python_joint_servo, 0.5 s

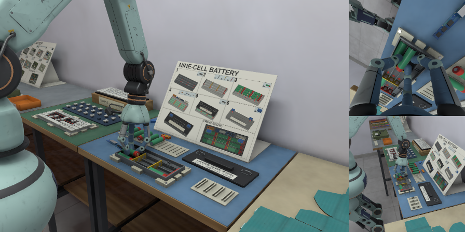R joints 0 33 122 -9 29 6, 332 -18 32, -21 -8 -97, 98 4 -21, 19, tips 0 -19 148, 14 10 146, -13 10 146. Torso joints 274. Base. Camera -168 -658 442, 69 63 -34, 68 -73 2
arm.servo_j([-0.003, 0.577, 2.131, -0.153, 0.513, 0.102])
arm.gripper.move(0.019)
arm.move_thumb(0.000, -0.019, 0.148)
arm.move_index(0.014, 0.010, 0.146)
arm.move_middle(-0.013, 0.010, 0.146)
torso.move(0.274)
base.move(0.000, 0.000, 0.000)

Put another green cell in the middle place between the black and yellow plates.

arm.servo_j([0.044, 0.589, 2.123, -0.019, 0.508, -0.078])
arm.gripper.move(0.004)
arm.move_thumb(0.000, -0.011, 0.145)
arm.move_index(0.010, 0.006, 0.144)
arm.move_middle(-0.008, 0.005, 0.144)
